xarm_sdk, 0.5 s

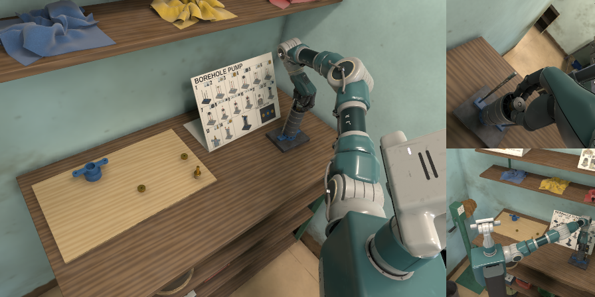R 125 -731 188, 0 0 -100, -87 50 0, 22, tips 13 28 124, 24 65 125, 7 66 125, -10 40 63, -21 40 57. Base. Camera 340 260 886, 4 -69 -72, -98 -18 12
arm.set_servo_cartesian([124.6, -730.5, 188.2, -179.9, 0.0, -119.8])
arm.set_gripper_position(197)
arm.move_thumb(13.0, 28.2, 124.5)
arm.move_index(24.0, 64.9, 125.1)
arm.move_middle(6.5, 65.9, 125.0)
arm.move_ring(-10.0, 40.1, 62.9)
arm.move_little(-21.5, 39.9, 57.1)
base.move(0.0, 0.0, 0.0)

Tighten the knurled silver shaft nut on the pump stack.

arm.set_servo_cartesian([125.1, -729.2, 189.9, -180.1, -0.3, -58.4])
arm.set_gripper_position(182)
arm.move_thumb(15.2, 31.5, 124.5)
arm.move_index(24.1, 65.6, 124.9)
arm.move_middle(6.6, 65.1, 125.9)
arm.move_ring(-10.0, 40.1, 66.0)
arm.move_little(-20.7, 38.7, 59.4)
